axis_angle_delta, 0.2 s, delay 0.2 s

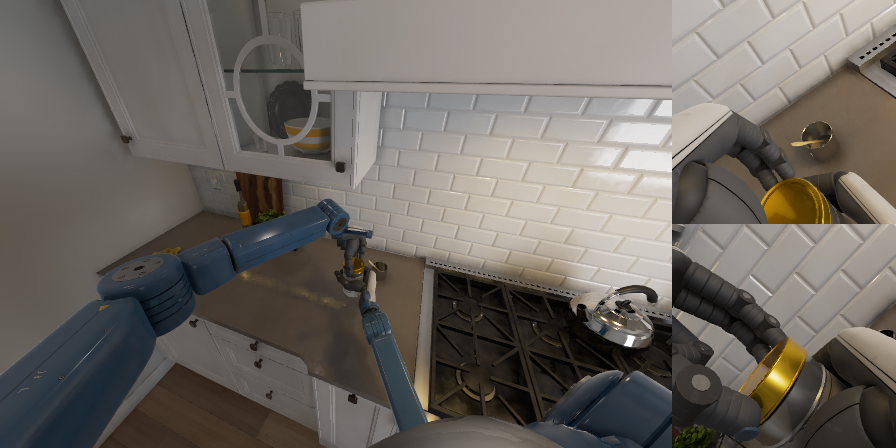R 765 -354 145, 91 40 -9, 40 -92 0, 20, tips 21 39 175, 29 90 177, 6 71 174, -18 80 172, -39 123 155. L 718 -378 217, -11 -1 -99, -67 74 7, 77, tips 22 -16 176, 33 -114 178, 8 -115 178, -15 -61 79, -31 -60 72. Camera 141 -41 820, 76 -35 -54, -41 -91 0

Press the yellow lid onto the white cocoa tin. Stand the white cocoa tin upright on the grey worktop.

right position: 0.0 0.0 0.1; rotation: -0.28 0.96 0.00 0.4; gripper: 0.5; thumb: 0.2 2.0 -0.4; index: 0.0 -0.9 -0.2; middle: 0.0 -0.1 0.0; ring: 0.0 -0.5 -0.1; little: 0.1 0.1 0.0
left position: -0.4 0.0 -0.4; rotation: -0.25 -0.97 0.01 1.4; gripper: 6.2; thumb: 0.2 -3.1 -0.5; index: -0.1 1.5 -0.2; middle: 0.1 1.6 -0.3; ring: 0.0 0.0 -0.1; little: 0.1 0.1 0.0
